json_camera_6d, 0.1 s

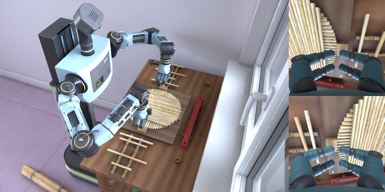R -10 127 1280, 5 61 79, 37 -74 55, 9, tips 19 -12 109, 19 13 109, -19 12 109, -19 -13 108. L 108 -77 1489, -6 80 59, 37 -53 76, 8, tips 19 12 109, 19 -12 109, -19 -13 109, -19 12 109. Base. Camera 1048, 1 -71 -70
{"right": {"position": [-0.010, 0.127, 1.280], "rotation": [-0.926, -0.264, 0.268, 0.373, -0.745, 0.554], "gripper": 0.009, "thumb": [0.019, -0.012, 0.109], "index": [0.019, 0.013, 0.109], "middle": [-0.019, 0.012, 0.109], "ring": [-0.019, -0.013, 0.108]}, "left": {"position": [0.108, -0.077, 1.489], "rotation": [-0.928, -0.261, 0.266, 0.368, -0.534, 0.761], "gripper": 0.008, "thumb": [0.019, 0.012, 0.109], "index": [0.019, -0.012, 0.109], "middle": [-0.019, -0.013, 0.109], "ring": [-0.019, 0.012, 0.109]}, "base": [0.000, 0.000, 0.000]}

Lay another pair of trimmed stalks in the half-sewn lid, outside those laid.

{"right": {"position": [-0.042, 0.174, 1.230], "rotation": [-0.926, -0.269, 0.264, 0.376, -0.704, 0.603], "gripper": 0.008, "thumb": [0.019, -0.012, 0.109], "index": [0.019, 0.013, 0.109], "middle": [-0.019, 0.013, 0.109], "ring": [-0.019, -0.012, 0.108]}, "left": {"position": [0.133, -0.128, 1.539], "rotation": [-0.928, -0.264, 0.263, 0.371, -0.587, 0.720], "gripper": 0.008, "thumb": [0.019, 0.012, 0.109], "index": [0.019, -0.013, 0.109], "middle": [-0.019, -0.013, 0.109], "ring": [-0.019, 0.012, 0.109]}, "base": [0.000, 0.000, 0.000]}
